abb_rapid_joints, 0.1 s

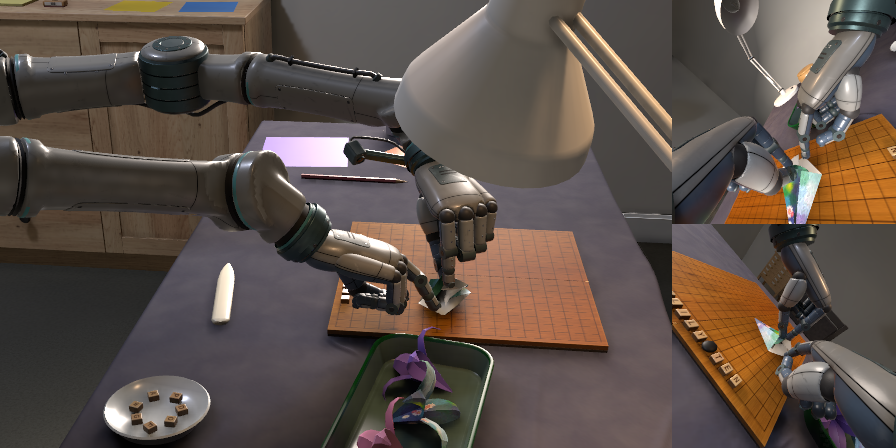R joints 105 -6 61 55 -85 -41 54, 689 167 753, 22 3 -98, 84 50 20, 0, tips 33 78 94, 29 110 115, 5 29 74, -8 26 69, -19 29 64. L joints 95 39 79 43 -18 -63 -46, 742 243 787, 19 -23 -95, -62 72 -30, 0, tips 15 -40 124, 18 -52 120, 6 -33 71, -8 -28 65, -17 -31 57. Torso joints 581. Camera 964 -618 1255, -35 84 -42, 92 39 0
T_ROB_R: MoveAbsJ [105.0,-6.1,60.7,55.0,-85.0,-41.0,53.9], vmax, fine, tool0;
T_ROB_R: g_MoveTo 0.0;
T_ROB_R: Set_thumb [33.0,78.0,94.1];
T_ROB_R: Set_index [28.9,110.3,115.3];
T_ROB_R: Set_middle [5.3,28.6,74.3];
T_ROB_R: Set_ring [-8.2,26.1,69.4];
T_ROB_R: Set_little [-18.8,28.9,64.1];
T_ROB_L: MoveAbsJ [95.0,38.6,78.8,42.9,-18.1,-62.8,-45.5], vmax, fine, tool0;
T_ROB_L: g_MoveTo 0.0;
T_ROB_L: Set_thumb [15.5,-40.4,123.6];
T_ROB_L: Set_index [18.3,-52.1,120.0];
T_ROB_L: Set_middle [6.4,-33.2,71.2];
T_ROB_L: Set_ring [-8.0,-28.3,64.6];
T_ROB_L: Set_little [-17.0,-31.0,56.5];
Set_torso [580.5];

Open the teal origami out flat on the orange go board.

T_ROB_R: MoveAbsJ [103.6,-7.4,60.9,51.9,-84.5,-40.7,52.1], vmax, fine, tool0;
T_ROB_R: Set_thumb [32.4,78.2,94.2];
T_ROB_R: Set_index [28.9,110.7,114.8];
T_ROB_R: Set_middle [5.3,28.6,74.1];
T_ROB_R: Set_ring [-8.4,26.0,68.3];
T_ROB_R: Set_little [-18.3,29.2,64.8];
T_ROB_L: MoveAbsJ [95.0,38.6,78.9,42.8,-18.0,-62.8,-45.6], vmax, fine, tool0;
T_ROB_L: g_MoveTo 0.1;
T_ROB_L: Set_thumb [17.7,-64.2,112.9];
T_ROB_L: Set_index [20.4,-34.6,112.0];
T_ROB_L: Set_middle [6.5,-32.7,69.7];
T_ROB_L: Set_ring [-8.2,-28.3,63.9];
T_ROB_L: Set_little [-16.6,-31.0,57.3];
